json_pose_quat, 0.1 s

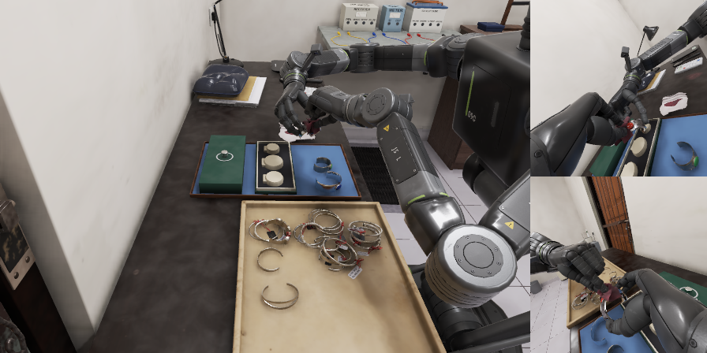R 483 -82 143, -47 67 -57, 74 66 16, 56, tips 13 11 125, 24 82 125, 5 83 126, -10 43 56, -22 41 51. L 468 -51 173, 33 -47 -82, -47 67 -57, 0, tips 15 -38 125, 16 -54 126, 6 -45 63, -10 -43 56, -22 -42 51. Base. Camera 601 750 543, -2 -83 -55, -100 0 2
{"right": {"position": [0.483, -0.082, 0.143], "rotation": [0.388, -0.331, -0.823, -0.251], "gripper": 0.056, "thumb": [0.013, 0.011, 0.125], "index": [0.024, 0.082, 0.125], "middle": [0.005, 0.083, 0.126], "ring": [-0.010, 0.043, 0.056], "little": [-0.022, 0.041, 0.051]}, "left": {"position": [0.468, -0.051, 0.173], "rotation": [0.090, -0.287, 0.909, -0.287], "gripper": 0.000, "thumb": [0.015, -0.038, 0.125], "index": [0.016, -0.054, 0.126], "middle": [0.006, -0.045, 0.063], "ring": [-0.010, -0.043, 0.056], "little": [-0.022, -0.042, 0.051]}, "base": [0.000, 0.000, 0.000]}

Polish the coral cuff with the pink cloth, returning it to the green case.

{"right": {"position": [0.485, -0.080, 0.141], "rotation": [0.380, -0.325, -0.831, -0.243], "gripper": 0.041, "thumb": [0.016, 0.031, 0.122], "index": [0.023, 0.074, 0.124], "middle": [0.006, 0.073, 0.124], "little": [-0.021, 0.041, 0.052]}, "left": {"position": [0.462, -0.035, 0.189], "rotation": [0.090, -0.286, 0.910, -0.287], "thumb": [0.017, -0.059, 0.117], "index": [0.020, -0.033, 0.117], "ring": [-0.010, -0.044, 0.056], "little": [-0.021, -0.042, 0.051]}}
